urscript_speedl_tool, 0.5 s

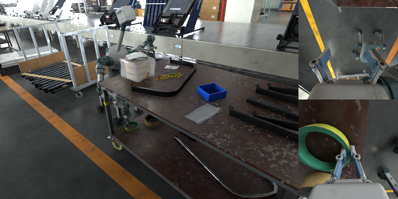R -299 1277 1761, 0 100 0, -68 0 74, 10. L -15 700 2342, 0 100 0, -74 0 -67, 96. Base. Camera 1522, -2 49 87, 100 5 0

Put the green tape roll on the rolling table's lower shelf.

speedl(in_tool([0.001, 0.000, 0.023, 0.00, 0.00, 0.00]), a=5) # right
rq_move(254) # right
speedl(in_tool([0.000, 0.000, 0.000, 0.00, 0.00, 0.00]), a=5) # left
rq_move(0) # left
set_base([0.000, 0.000, 0.000])
